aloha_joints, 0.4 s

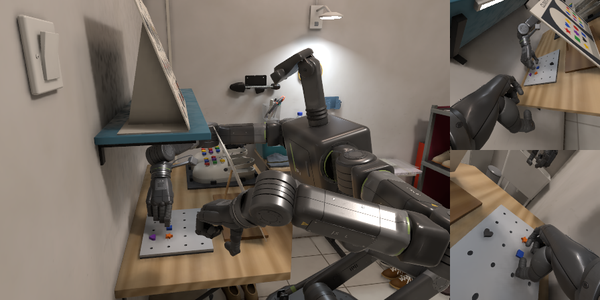R joints 102 19 -87 76 112 -56 -37, 572 55 28, 0 10 -100, 6 99 10, 16, tips 17 25 106, 17 68 108, 7 44 74, -10 40 66, -21 39 60. L joints 92 87 -63 107 127 -62 -43, 469 329 129, 15 -23 -96, -50 82 -27, 23, tips 16 -20 106, 16 -73 107, 6 -44 74, -10 -40 66, -21 -39 59. Torso joints 133. Base. Camera 569 913 514, -19 -94 -29, -98 20 -1
[1.604, 1.517, -1.108, 1.870, 2.214, -1.084, -0.743, 0.24, 0.016, -0.020, 0.106, 0.016, -0.073, 0.107, 0.006, -0.044, 0.074, -0.010, -0.040, 0.066, -0.021, -0.039, 0.059, 1.777, 0.335, -1.514, 1.323, 1.949, -0.974, -0.653, 0.17, 0.017, 0.025, 0.106, 0.017, 0.068, 0.108, 0.007, 0.044, 0.074, -0.010, 0.040, 0.066, -0.021, 0.039, 0.060, 0.133, 0.000, 0.000, 0.000]

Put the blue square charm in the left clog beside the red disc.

[1.604, 1.517, -1.108, 1.870, 2.214, -1.084, -0.743, 0.24, 0.017, -0.020, 0.106, 0.017, -0.074, 0.107, 0.006, -0.044, 0.073, -0.010, -0.040, 0.066, -0.021, -0.039, 0.060, 1.747, 0.329, -1.520, 1.315, 1.930, -0.961, -0.676, 0.10, 0.017, 0.028, 0.106, 0.018, 0.061, 0.107, 0.007, 0.044, 0.074, -0.010, 0.040, 0.066, -0.021, 0.039, 0.059, 0.133, 0.000, 0.000, 0.000]
